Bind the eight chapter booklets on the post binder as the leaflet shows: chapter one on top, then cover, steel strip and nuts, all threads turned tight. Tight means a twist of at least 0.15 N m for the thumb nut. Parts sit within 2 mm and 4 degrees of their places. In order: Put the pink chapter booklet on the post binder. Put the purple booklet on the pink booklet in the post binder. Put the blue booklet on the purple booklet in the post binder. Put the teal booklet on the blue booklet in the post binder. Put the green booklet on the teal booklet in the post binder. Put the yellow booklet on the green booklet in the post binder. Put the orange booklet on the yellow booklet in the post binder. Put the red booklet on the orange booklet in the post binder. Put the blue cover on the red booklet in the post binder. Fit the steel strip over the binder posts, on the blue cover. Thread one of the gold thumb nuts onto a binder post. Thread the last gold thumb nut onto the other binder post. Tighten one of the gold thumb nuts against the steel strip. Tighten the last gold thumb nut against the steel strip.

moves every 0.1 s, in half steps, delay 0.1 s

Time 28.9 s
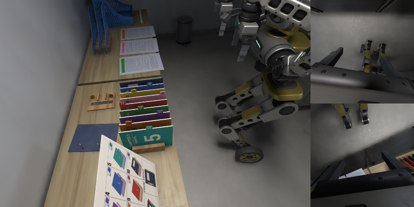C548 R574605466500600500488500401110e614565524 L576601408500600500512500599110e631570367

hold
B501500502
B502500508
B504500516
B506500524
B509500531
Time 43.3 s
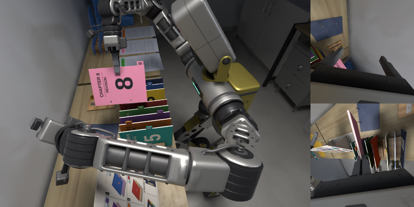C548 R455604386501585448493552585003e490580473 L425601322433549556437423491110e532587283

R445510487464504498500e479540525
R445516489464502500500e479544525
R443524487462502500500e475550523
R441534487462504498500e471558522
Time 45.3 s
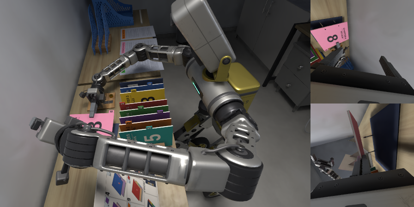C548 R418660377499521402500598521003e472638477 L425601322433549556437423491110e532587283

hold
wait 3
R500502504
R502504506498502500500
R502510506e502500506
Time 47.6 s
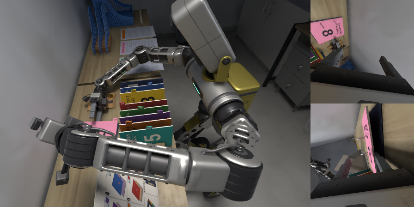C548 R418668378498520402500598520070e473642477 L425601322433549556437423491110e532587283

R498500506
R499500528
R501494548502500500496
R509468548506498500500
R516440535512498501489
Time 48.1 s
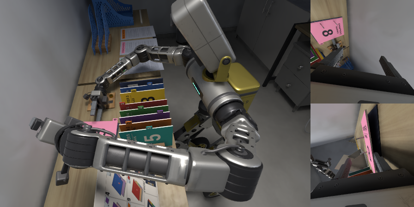C548 R418667385498521402500598521066e476639483 L425601322433549556437423491110e532587283

R529430511524498501500
R538430492534498500489
R541430482538496502500
R543434482538496502492
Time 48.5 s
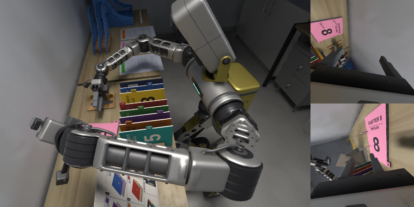C548 R425652386499540408499592540044e477621486 L425601322433549556437423491110e532587283

R547440482540496502500
R549444481540498502494e511402471
R553452481538498500500e512408463
R555460481538496500496
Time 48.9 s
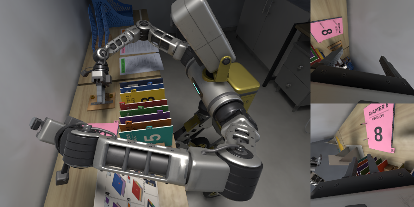C548 R435639382500564424496576564030e479601480 L425601322433549556437423491110e532587283

R559468479538496502500
R561474477538498502500
R563480477538498502500
R565486477540496502500
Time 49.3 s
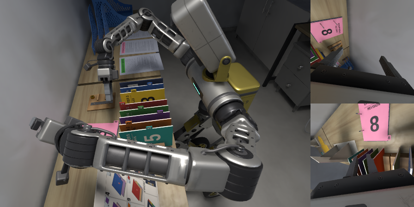C548 R449633377501585448494552585026e483586470 L425601322433549556437423491110e532587283

R569492474538496502500
R571494474538496500500
R573496474538496500500
R573496474538496502500
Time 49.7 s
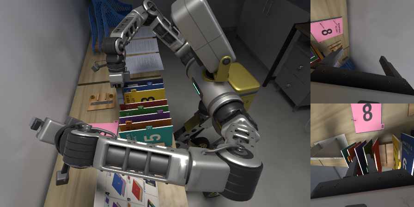C548 R462631373501596471492529595026e488575454 L425601322433549556437423491110e532587284

R573502474536498502500e534462414
R571510474534498500500e534472416
R557520477524498501500
R537526482510498499500
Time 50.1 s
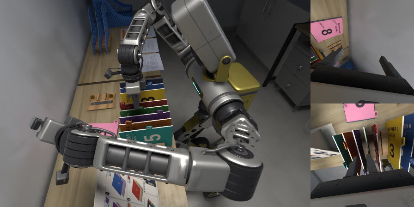C548 R478632367500600497490503599026e495569437 L425601322433549556437423491110e532587283

R520518493
R506508498500500500500
R500500500500500500500
hold
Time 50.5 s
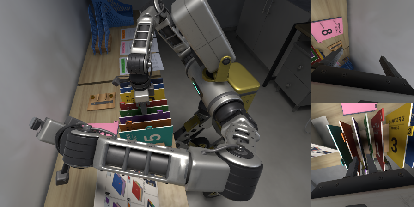C548 R481636365500600500489500599026e495569435 L425601322433549556437423491110e532587283

R500500500
hold
hold
R500516500
R500532500
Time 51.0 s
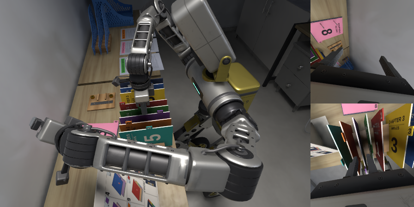C548 R481637365500600500489500599026e494569435 L425601322433549556437423491110e532587283

R500546500
R500550498
R500542500
R500530500
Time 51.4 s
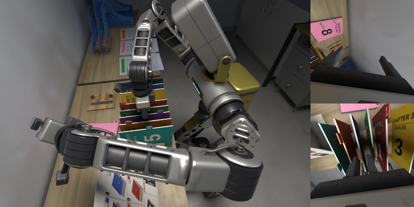C548 R481646365500600500489500599026e492572434 L425601322433549556437423491110e532587283

R500516500
hold
hold
R500500500500500500474
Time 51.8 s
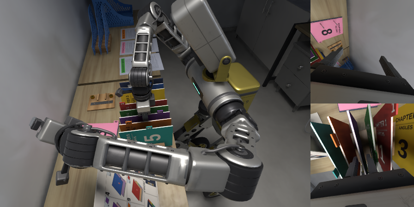C548 R481649365500600500489500599026e492572434 L425601322433549556437423491110e532587283

hold
hold
hold
R500496500
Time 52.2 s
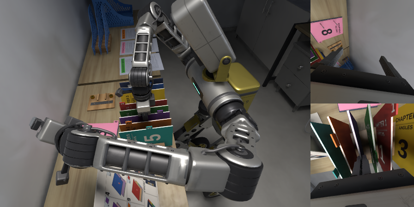C548 R481648365500600500489500599003e492572434 L425601322433549556437423491110e532587283

R500474500
R500448500
R500420500
R500402500
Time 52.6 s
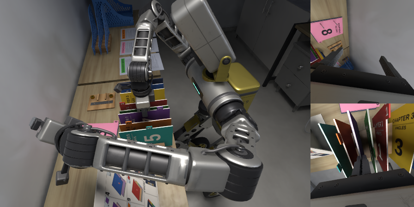C548 R481638365500600500489500599003e494570435 L425601322433549556437423491110e532587283

R500394500e526480503
R498392500e526482499
R490394501494500500500e518486503
R476402503486500499500e509492512
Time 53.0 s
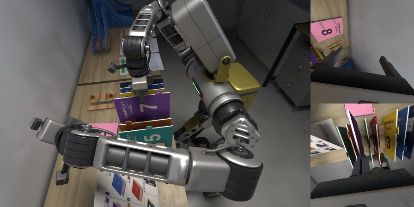C548 R481615365500600498489502599003e498566436 L425601321433549556437423491110e532587283

R458430508476502497500
R444462511468504498500
R437488511464504500500
R437502511462502500500
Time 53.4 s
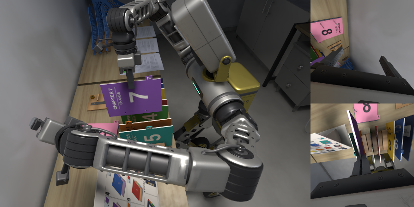C548 R470605367501597477491523597003e495568446 L425601322433549556437423491110e532587283

R439506513462502498500
R439506513464504498500
R439510513464504498500
R439512511464502500500
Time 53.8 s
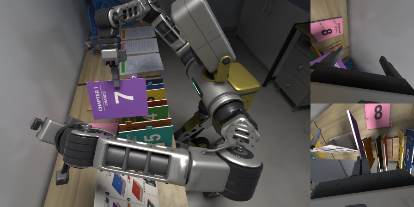C548 R456607370502587451494549587003e488576460 L425601321433549556437423491110e532587283

R439518513464502500500
R439522513462504498500
R439530515462504498500
R439536515464504498500e478562545
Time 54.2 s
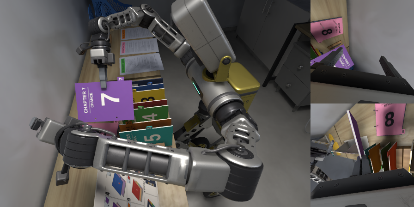C548 R443612373501570428496571570003e482589471 L425601322433549556437423491110e532587283

R441546513464502498500e478568539
R441556513464502498500
R443568515464504498500
R445576515464504498500
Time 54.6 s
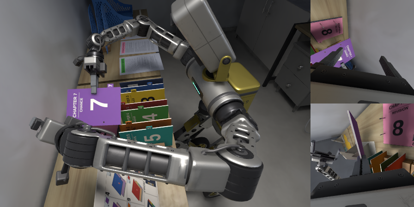C548 R430624376500548412498588548003e477605479 L425601322433549556437423491110e532587283

R453582513468502500500
R457582512472502499500
R466580508478502499500
R474580505482502499500
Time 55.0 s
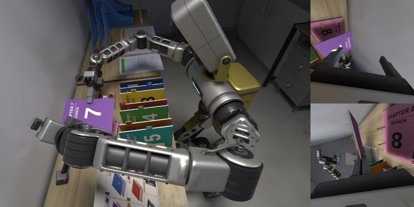C548 R421642379499529404500596529003e474625481 L425601322433549556437423491110e532587283

R484576501486502501500
R490572501490502501500
R494560498
R498548496498500500500
